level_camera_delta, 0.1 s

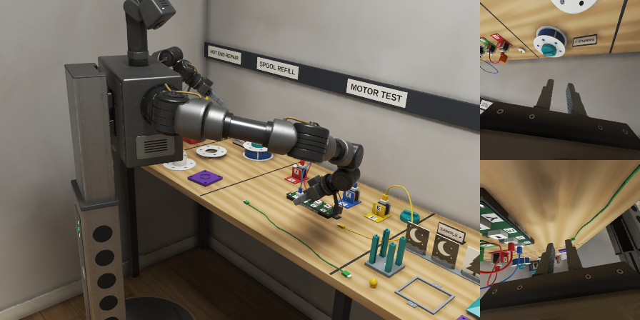R 230 746 1466, -59 66 47, -63 0 -78, 22. L -69 572 2060, 75 64 14, -18 0 98, 26. Base. Camera 1615, 1 38 92, 100 -3 0

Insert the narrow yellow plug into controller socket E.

R547494476500516500500 L501500500 B500500500
